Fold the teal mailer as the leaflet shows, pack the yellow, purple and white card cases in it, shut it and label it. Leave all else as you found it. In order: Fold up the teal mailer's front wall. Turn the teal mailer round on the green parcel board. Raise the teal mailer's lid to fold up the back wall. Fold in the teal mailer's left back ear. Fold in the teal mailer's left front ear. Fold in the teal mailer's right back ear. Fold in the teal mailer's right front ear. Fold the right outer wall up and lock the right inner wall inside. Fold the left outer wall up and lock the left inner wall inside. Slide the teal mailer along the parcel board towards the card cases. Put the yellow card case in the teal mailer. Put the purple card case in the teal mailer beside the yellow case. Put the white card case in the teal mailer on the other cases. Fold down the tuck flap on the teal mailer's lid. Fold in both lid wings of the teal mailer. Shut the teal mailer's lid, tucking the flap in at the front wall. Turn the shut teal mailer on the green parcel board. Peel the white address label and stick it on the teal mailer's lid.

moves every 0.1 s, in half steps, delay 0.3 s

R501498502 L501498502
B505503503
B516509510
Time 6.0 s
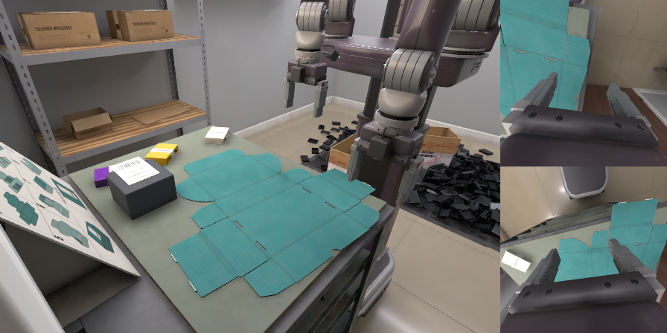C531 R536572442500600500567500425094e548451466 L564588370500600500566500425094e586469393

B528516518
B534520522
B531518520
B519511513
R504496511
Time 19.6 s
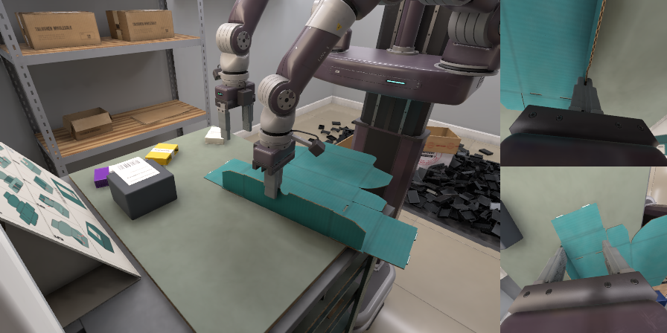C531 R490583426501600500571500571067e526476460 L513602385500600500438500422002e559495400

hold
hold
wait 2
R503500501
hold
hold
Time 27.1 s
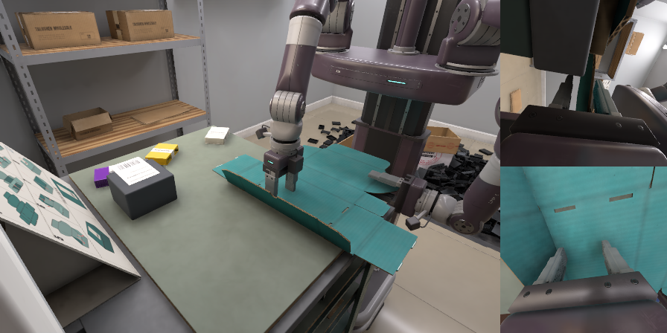C531 R519612397500600500569500572066e537501436 L582614417424500565500400500039e627546373

L498500501500500500460
hold
hold
hold
hold
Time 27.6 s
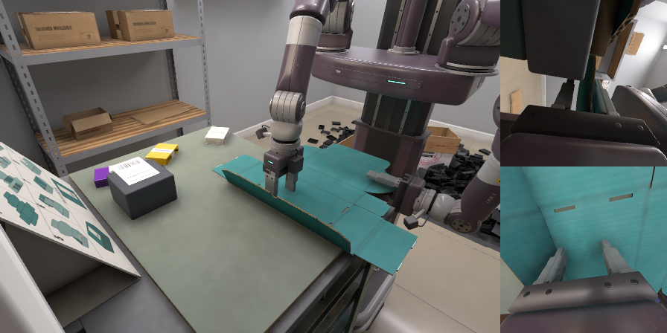C531 R519612397500600500569500572066e537501436 L582614417424500565500400500035e626546373

hold
L500498500503500496500
L501488497509500491500
L501474493517502481500
L496456489527502474500
L490444487534500467500
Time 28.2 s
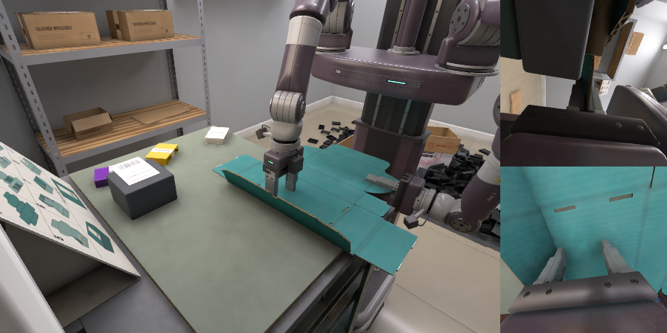C531 R519612397500600500569500572066e537501436 L582613417424500565499400499006e626546373

L483438482541498463500
L475432475546498458500
L468432467548498455500
L462436464549498452500
L456442458549496452500
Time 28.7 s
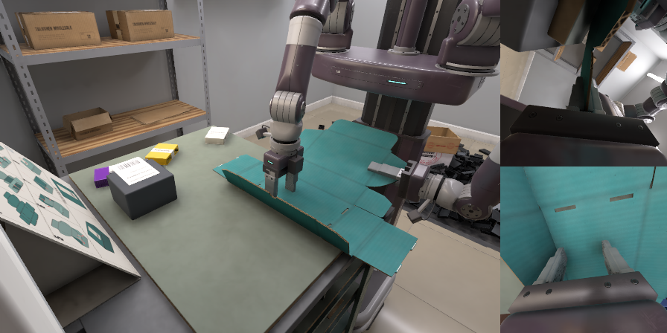C531 R519612396500600500570500572067e537501436 L581602415425503566474407474006e624533368

L450450452549496452500
L447462450547498453500
L447472450545502454500
L451484454539506460500
L456492458534506467500
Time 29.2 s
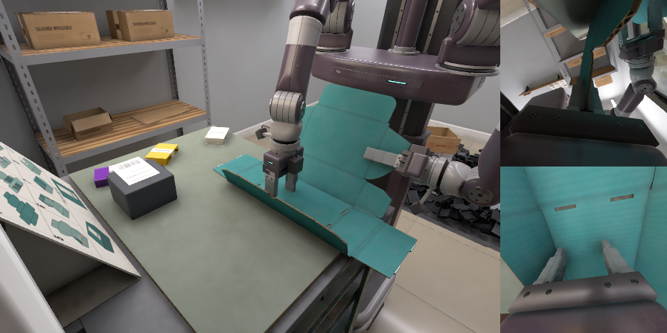C531 R519612396500600500569500572066e537501436 L570585404428506569437453438006e614514364

L465502467526504476500
L475508475518504483500
L484512484509502492500
L491512491503500498500
hold
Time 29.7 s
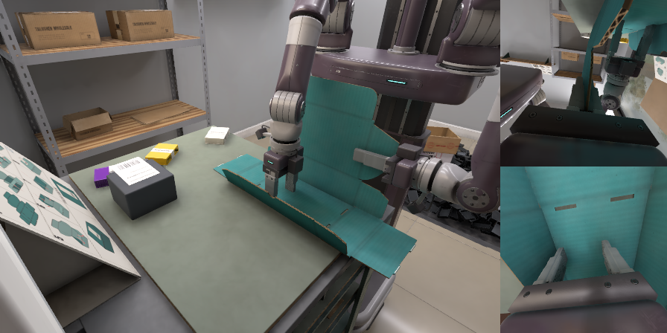C531 R519612396500600500569500572066e537501436 L560580395434508575425496434006e605509363

hold
L494510494
L491506491
hold
hold
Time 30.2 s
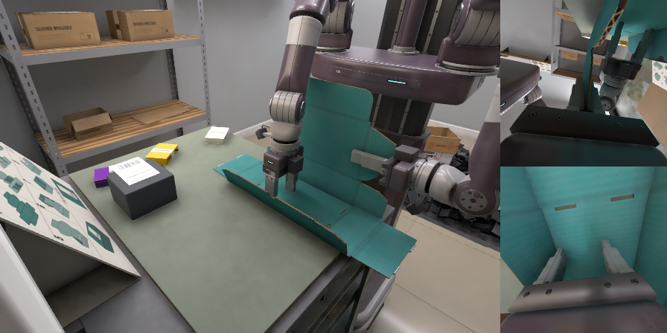C531 R519612396500600500569500572066e537501436 L559580394435508575424501435006e603509362

hold
R503472505
R502434503
R499408498
R495412507
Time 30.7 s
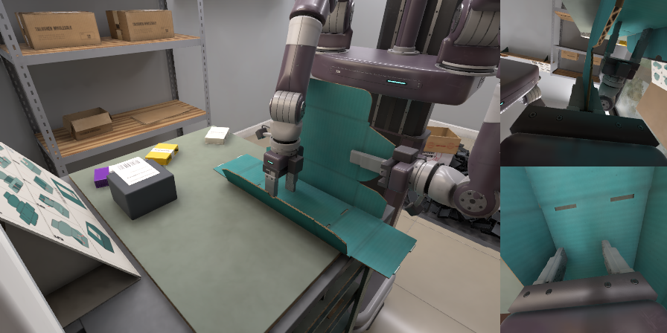C531 R519612396500600500569500572066e537501436 L558580393435508575424501435006e603509362

R472428532
R445450558499500498500e475456549
R429472579489502485500e453472563
R426488589480502472500e434486574
R429498595473504465500
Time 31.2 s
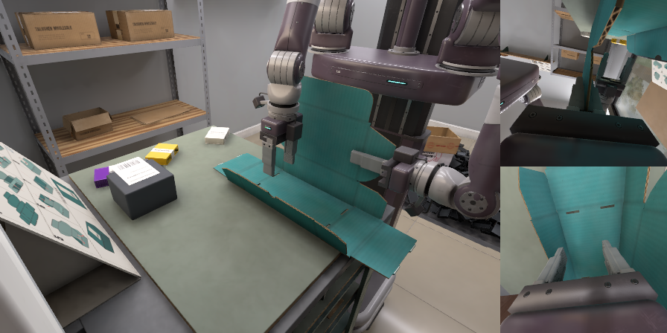C531 R516592401500600499569501572067e538485442 L558580392435507575424501434006e603509362

R438502599472504463500
R455506603471504464500
R476512605471504464500
R510514591476504470500
R540512572483502478500
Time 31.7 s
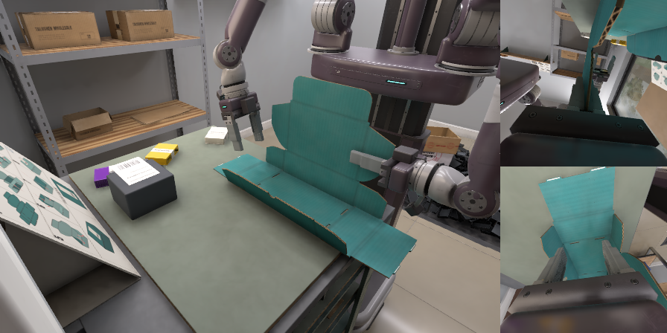C531 R498590426527594477571496570067e521483462 L558580393435508575424501434006e603509362

R536506539493500488500
R516502512
R504502500502498499500
hold
hold
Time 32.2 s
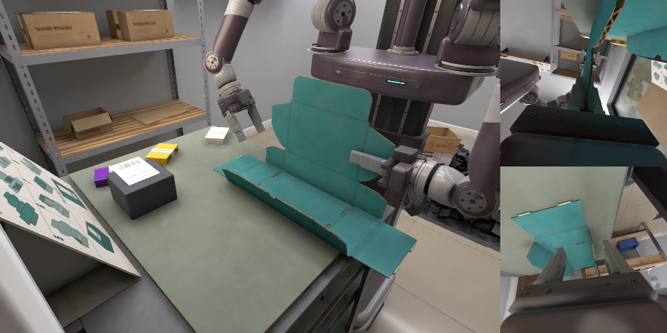C531 R502592444545581461572494569067e512489478 L558580393435508575425501434006e603509362

hold
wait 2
R502500499
R503500496
hold
hold
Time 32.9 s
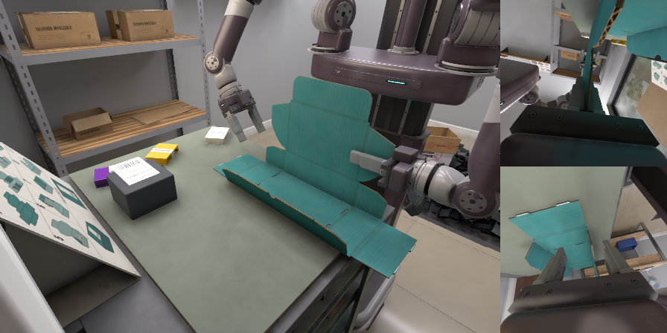C531 R502593444545581462572493570067e512489478 L558580393435508575425501434006e603509362

hold
R521530477
R541556454
R540550445
R527532446501500502500
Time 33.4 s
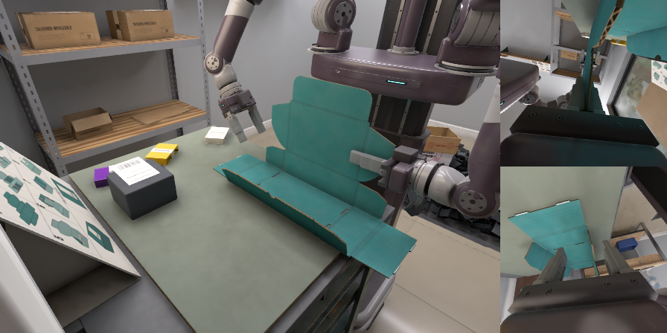C531 R502593444545581462572493570067e512489478 L558580393435508575425501434006e603509362

R500516443503500505500
R474504441509500511500
R473500444525498525500
R486500446540496535500
R509500442546496536500
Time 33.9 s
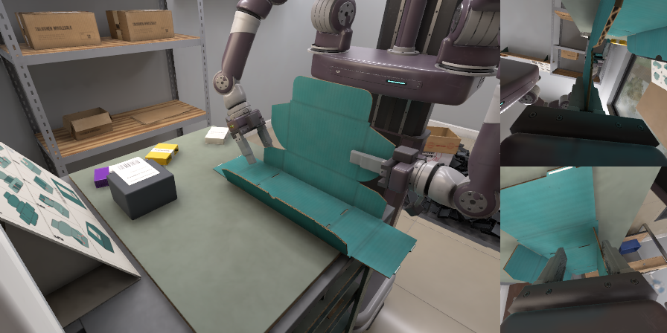C531 R508603428544583464571493570067e513497468 L558580393435507575425501434006e603509362

R527502441545496532500 L500506500501500502500
R544502443537496521500 L500506500501496502500
R554502454525496509500 L500506500500492500500
R561502470514498501500 L498506501498492501500
R562502488 L498508501498492501500
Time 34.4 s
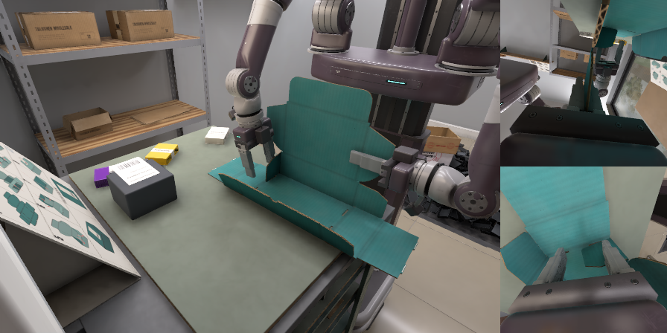C531 R507604415521598496571487569067e522492448 L558580392434507575425501434006e603509362

R552500503 L497506499498492501500
R535498510500500500500 L497506499500492500500
R519500510 L497506499500494500500
hold
hold
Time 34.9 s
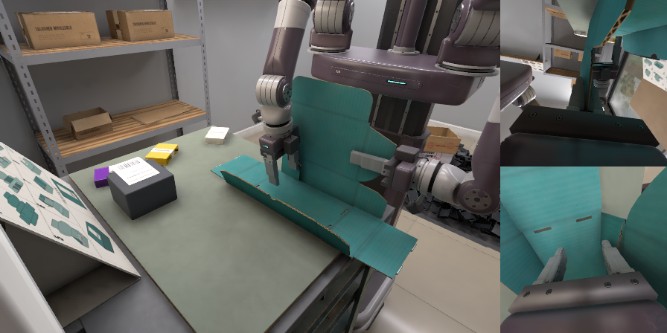C531 R522604408517598509570481569067e532493439 L558580392429507570430500428006e605509362

R501500502
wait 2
R498496501
R490490499
R467472494
R446454489498500501500
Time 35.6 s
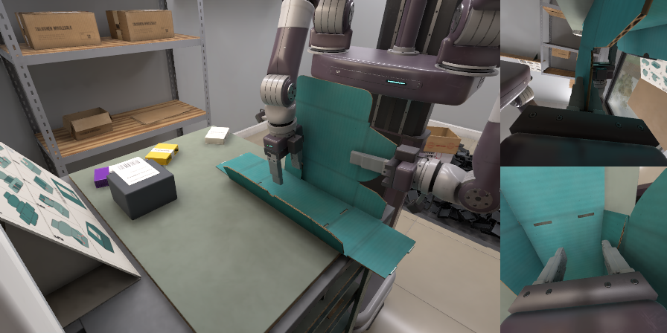C531 R525604409517598510570481569067e534492439 L558580392427507568432501427006e605508362

R442442494492500511500
R444440499488500520500
R437456498488500523500
R420476492490500519500
R403494486495500512500
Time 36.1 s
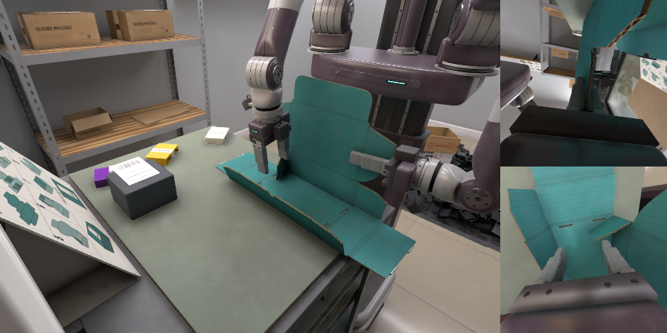C531 R515595407514599507571485569067e531486442 L557580392427507568432501427006e605508362

R391504481498500505500
R391508474
R398508470e444552481
R416516469e452556479
R437524469e460556479
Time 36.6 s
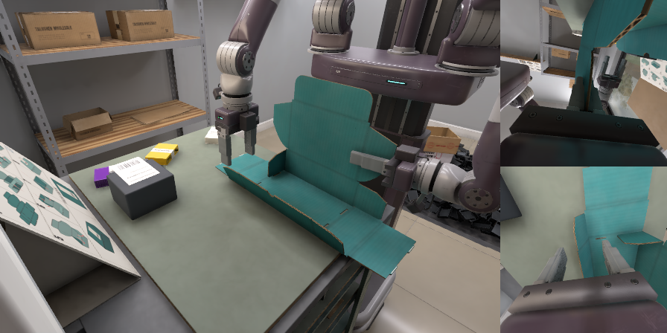C531 R489590404500600500572499570067e524486445 L558580392427507568432501427006e605508362

R466518480e479536487
R489506492e494512497
Re500502500
hold
hold
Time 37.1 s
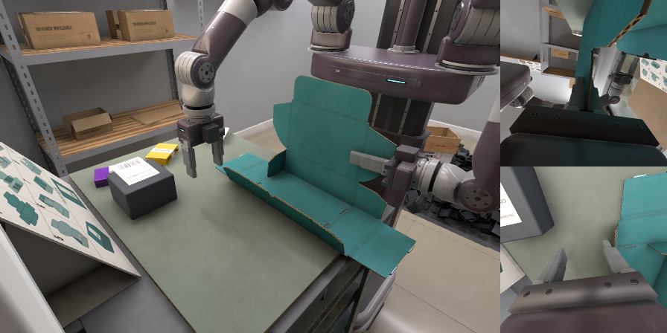C531 R472593398500600501572499570067e512499440 L557580392427507568432501427006e605508362

hold
R496534514500504500512
R496562530500506500500
R522552543
R551524547
R572504535
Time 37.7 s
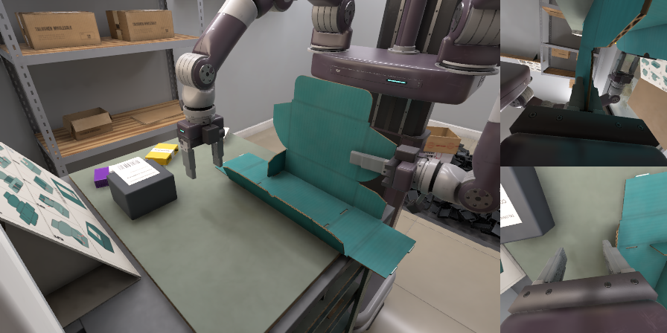C531 R472596399500600500573500569079e512501440 L558580392427507568432501427006e605508362

R583498518500502500500
R586496491
R581496468
R570494454
R559490451
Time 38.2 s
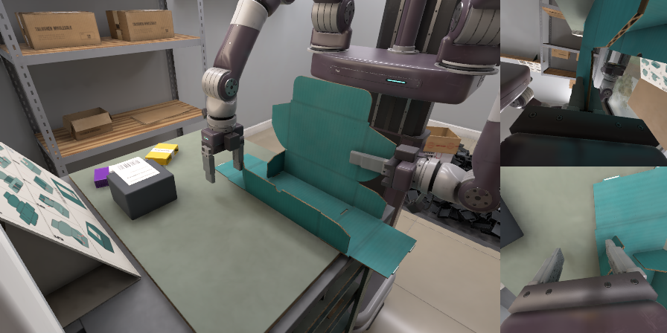C531 R485603407500600500574501567079e517495442 L558580392427508568432500427006e605508362

R535492469
hold
hold
hold
hold
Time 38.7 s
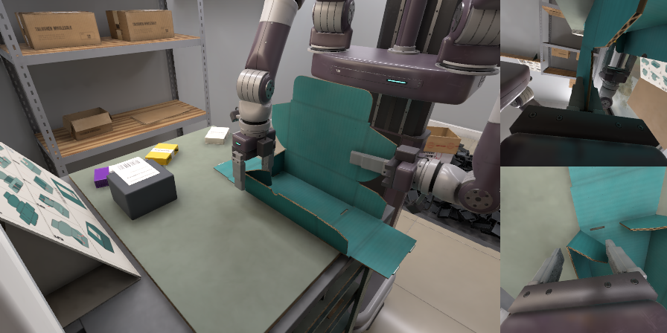C531 R502601397499600500574500567079e527492436 L558580392427507568432501427006e605509362

hold
R503500501500500500460 L501506502499502503500
R504502503500500500460 L501506502498504501500
R505502504500500500460 L499506503500504500500
R506502506500500500490 L498506501500504500500
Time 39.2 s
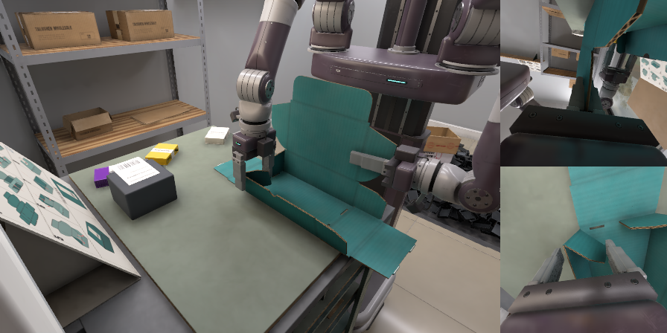C531 R502601397500600500574500567079e527493436 L558580392427507568432501427006e605508362

R506504506500500500490 L501506502501504502500
R506506506500500500490 L501506502501504502500
R505506504502500499490 L501506502501504502500
R504506503501500497490 L500506500501504502500
R502506503501500497493 L500506500
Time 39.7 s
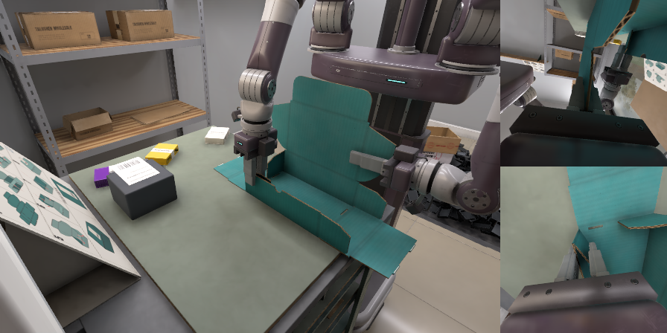C531 R503601398499600500574501567023e527492436 L558580392430508571429501430006e604509362

R502506503502500499493
R505506504500502500495
hold
R505506504502502499500
hold
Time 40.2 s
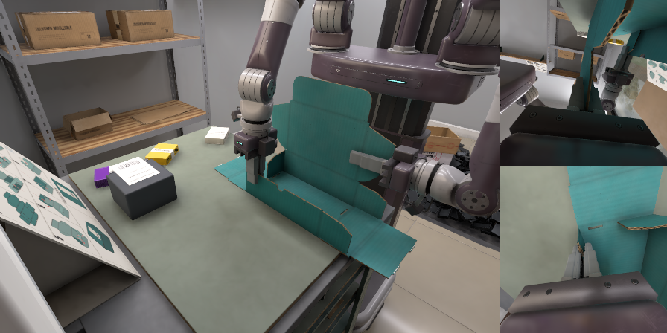C531 R503601398500600500573501568008e527492436 L558580392432508573427501432006e604509362

hold
R504506503502504499540
R503502505502504499540
R497492511502502499540
R492474518501500497524
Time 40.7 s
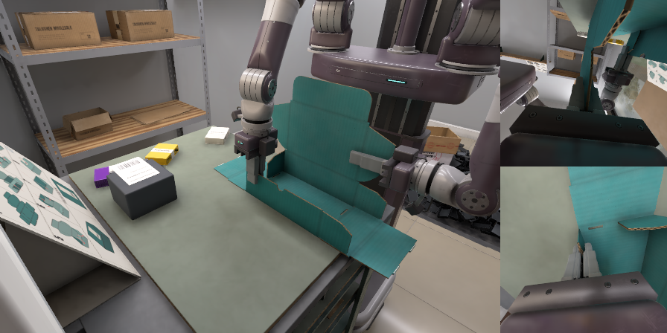C531 R503601398499600499573501568010e527492436 L558580392432508573427501432006e604509362

R494448531
R503430542503502498500
R525440557506502494500 L499506503498500501500
R543464565509500491500
R532484544
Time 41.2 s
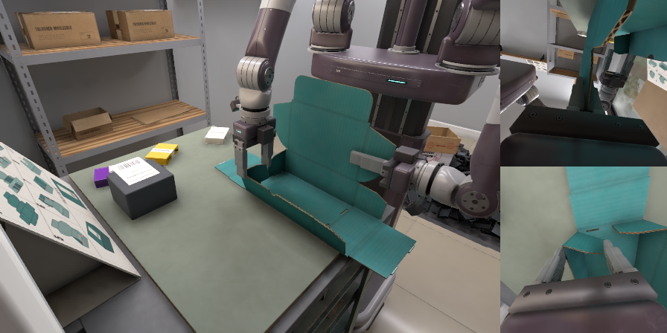C531 R502594403500600500574500568072e527486440 L558580392432507573427501432006e604509362

R512494516
hold
hold
hold
hold
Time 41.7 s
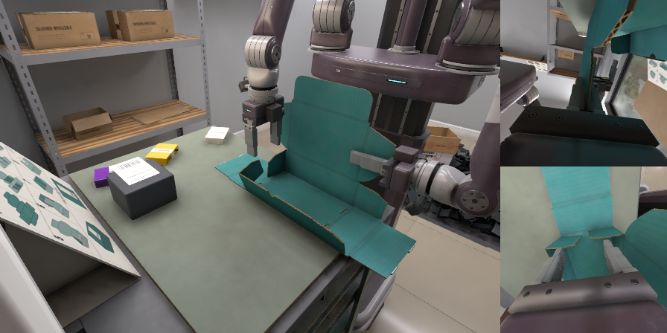C531 R509587413504600503574494567072e530475446 L558580392432507573427500432006e604509362

R494516494500498500486
R488532486
R491534491
R500524500
R510516510 L501506502
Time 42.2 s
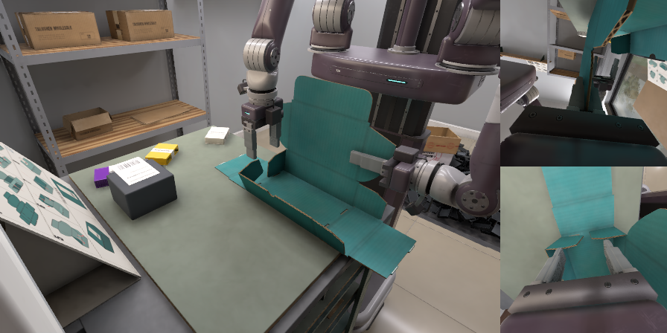C531 R508589412505600504573494568060e529477445 L558580392432507573427500432006e603509362

R516516516
R517518518
R513520515502500499500
R513522515
R511522512
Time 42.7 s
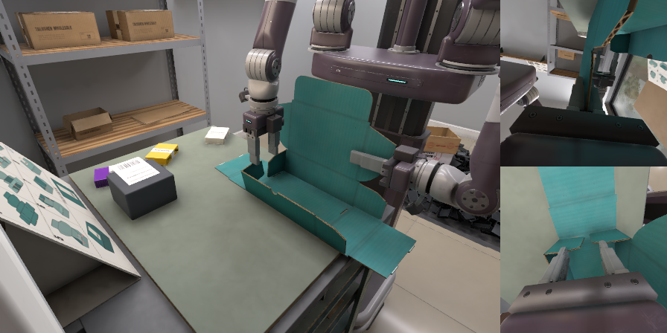C531 R509594413504600503573495568057e529480444 L558580393432508573427500432006e603509362

R506516506
hold
R498510501
hold
hold
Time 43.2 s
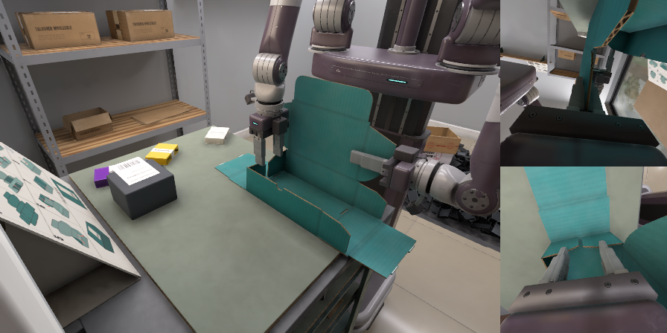C531 R512596416504600503573495568056e530481444 L558580393432508573427500432006e603509362

L497500499500500500500
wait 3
R498514501 L497500499500500500540
R498518501 L502500495500500500540
L525500470501500502540
L549500445501500502514
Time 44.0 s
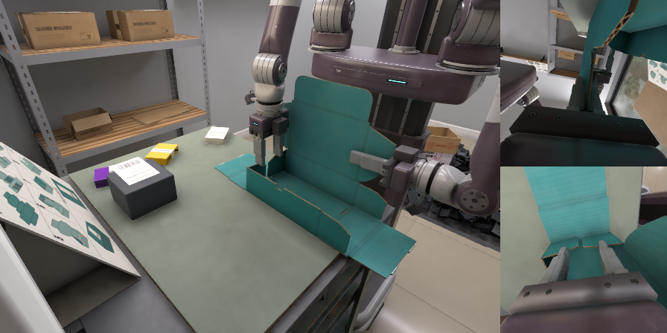C531 R512596416504600504573495568056e530480444 L558580393432508573427500432006e603509362

L560498432
L559492430499496498500
R498518501 L541484429496476489500
L519478427491454480500
R499518498 L502470426486432471500
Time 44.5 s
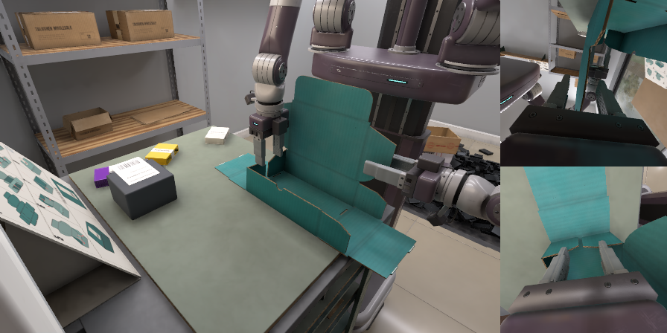C531 R512596416504600504573495568056e530481444 L567580382432507573427500432050e612511358

R503518496 L491466423483418466500
R504518495 L490466421482412464500
R505518493 L492470420482412464500
R505518493 L481488417482412464500
R505518493 L469508416482414464500
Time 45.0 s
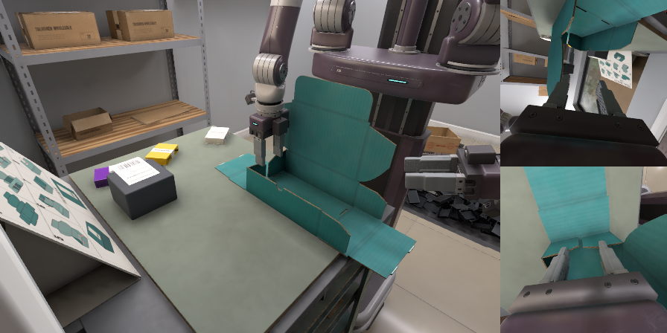C531 R513596416503600504574495567056e530481444 L572574362409528532467502405050e626491361

R503518494 L466516423484422468500
R503518494e495514491 L470514430485428469500e409490567
L473518439491446464500
L466528455508482449500
L461530467523510446500
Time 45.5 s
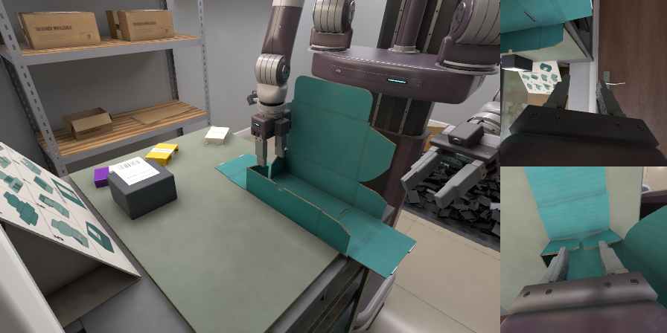C531 R513596415503600504574495567057e531481443 L567572341428555456543485411050e613473379

L473520481518516462500
L486510492512512480500
L492508493508508486500
L492508493508508489500
L492508493508508489500
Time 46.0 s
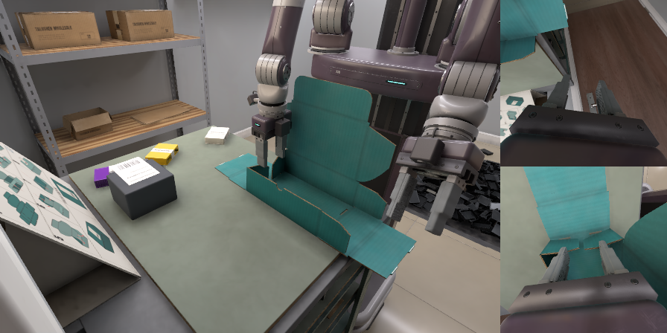C531 R514596415503600504574495567057e531481443 L560578331462578451546470417050e600471384

L492508493508508489500
L493508495508508489500
L493508495507508487500
L493506495507508487500
L492506493508508489500
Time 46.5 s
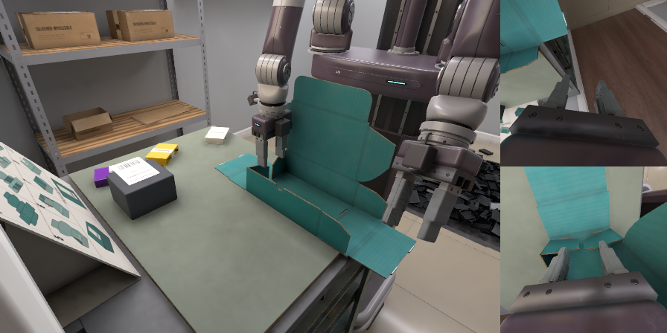C531 R514596414503600504574496567057e531481443 L558580330468585459536472411050e598471382

L492506491508508489500
L496508493507506487500
L502508495508508486500
L498506501511510491500
L493506504514512492500
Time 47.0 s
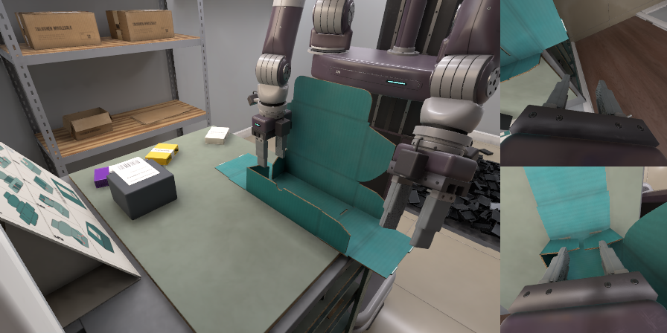C531 R514596414503600504574496567057e531481443 L557582329475591467526474407050e592470377

L495506503513512490500
L497506502511510491500
L499506503511510491500
L499506503510510490500
L499508503510510490500
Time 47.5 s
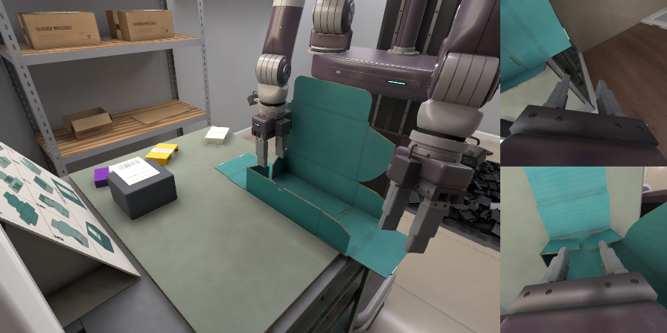C531 R514596414503600504574496567057e531481443 L556584330482596478515481403050e590471373

L498506501512510489500
L498506501512510489500
L502510508518520488500
L510518522533538481500
L523522542540550489500
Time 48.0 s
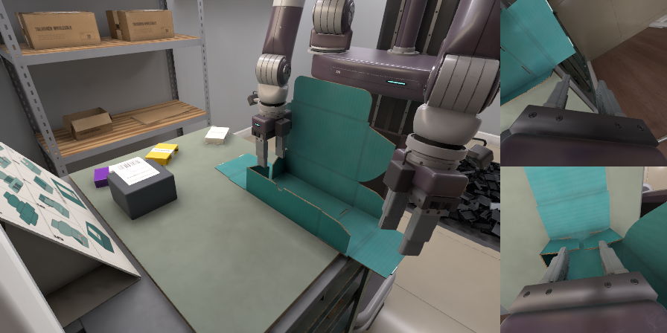C531 R514596414503600504574496567057e531481443 L556585331490599490504490401050e588474372

L540522567533552518500
L552518585526550543500
L558514591522546552500
L561512592523546554500
L562512591523548554500
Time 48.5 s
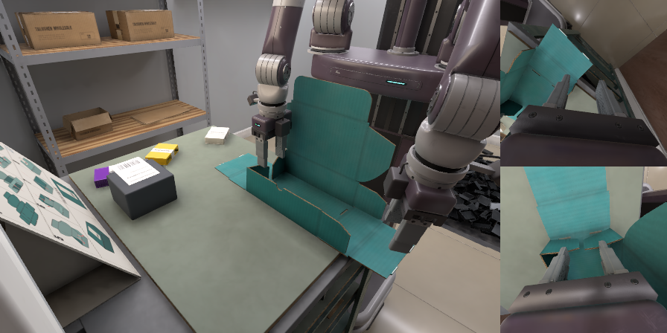C531 R514596414503600504574495567056e531480443 L560589338499599515474514405050e590480367

L548508574520538544500
L524504539511518524500
L507502512504506507500
hold
hold
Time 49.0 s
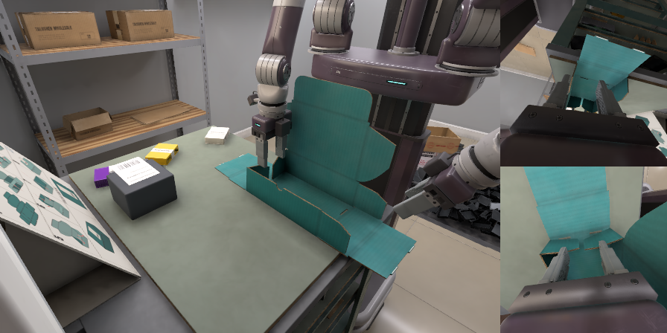C531 R514596414503600504574495567057e531481443 L576592362467584543430509429050e606481361

hold
hold
L498502497
L497502495
L497502495
hold
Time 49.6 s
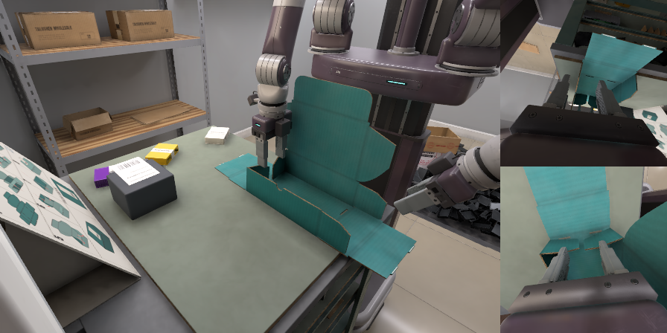C531 R514596414503600504574495567057e531481443 L578593365464581547426507433050e607481360

hold
L494506501500500500518
R502518499 L474532515
L450556530
L441552533
